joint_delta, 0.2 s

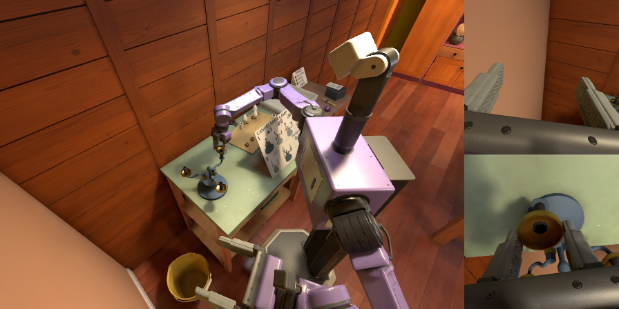R joints 90 75 86 113 64 91 140, 479 -310 199, 12 14 -98, -77 64 0, 53. L joints 145 120 77 137 79 55 -17, 432 363 546, 94 -34 -7, -35 -93 -13, 94. Torso joints 834. Base. Camera 380 496 1001, 3 -69 -72, -100 -1 -4

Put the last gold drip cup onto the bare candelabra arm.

R473495484494496453518496
